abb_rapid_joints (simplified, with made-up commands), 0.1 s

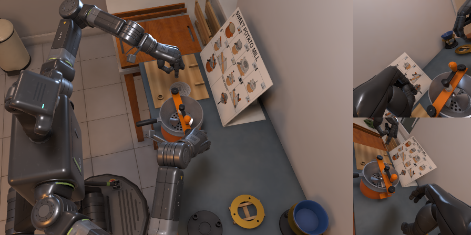R joints 108 46 -80 113 88 -67 30, 453 -81 237, 7 6 -100, 73 68 9, 57, tips 15 11 124, 24 83 125, 6 83 125, -10 41 66, -21 39 60. L joints 122 74 -98 124 81 -51 38, 461 223 246, 27 -21 -94, -88 34 -33, 0, tips 21 -44 81, 17 -48 125, 6 -44 74, -10 -40 66, -22 -39 60. Torso joints 276. Base. Camera 306 -509 1182, 11 50 -86, 98 -20 1
T_ROB_R: MoveAbsJ [108.0,45.8,-80.0,113.4,88.1,-67.1,29.7], v10, fine, tool0;
T_ROB_R: g_MoveTo 57.1;
T_ROB_R: Set_thumb [15.4,10.6,124.2];
T_ROB_R: Set_index [24.2,82.7,124.9];
T_ROB_R: Set_middle [6.2,82.7,124.9];
T_ROB_R: Set_ring [-9.6,40.5,66.0];
T_ROB_R: Set_little [-21.2,38.9,59.9];
T_ROB_L: MoveAbsJ [122.3,73.5,-98.3,124.0,81.1,-51.3,38.5], v10, fine, tool0;
T_ROB_L: g_MoveTo 0.0;
T_ROB_L: Set_thumb [20.6,-43.9,80.6];
T_ROB_L: Set_index [17.5,-48.4,124.7];
T_ROB_L: Set_middle [5.8,-43.7,74.5];
T_ROB_L: Set_ring [-10.3,-40.2,66.3];
T_ROB_L: Set_little [-22.2,-38.8,59.6];
Set_torso [276.5];
Set_base [0.0,0.0,0.0];

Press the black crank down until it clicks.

T_ROB_R: g_MoveTo 56.8;
T_ROB_R: Set_thumb [15.5,10.7,124.2];
T_ROB_R: Set_index [24.1,82.9,124.9];
T_ROB_R: Set_middle [6.3,82.4,125.0];
T_ROB_R: Set_ring [-9.6,40.5,66.1];
T_ROB_R: Set_little [-21.0,38.9,60.0];
T_ROB_L: MoveAbsJ [121.8,80.3,-96.6,120.1,89.4,-52.2,24.8], v400, fine, tool0;
T_ROB_L: Set_thumb [20.6,-44.0,80.7];
T_ROB_L: Set_index [17.4,-48.7,125.1];
T_ROB_L: Set_middle [5.8,-43.7,74.4];
T_ROB_L: Set_ring [-10.3,-40.1,66.8];
T_ROB_L: Set_little [-22.1,-38.8,59.5];
Set_base [0.0,-0.1,0.0];
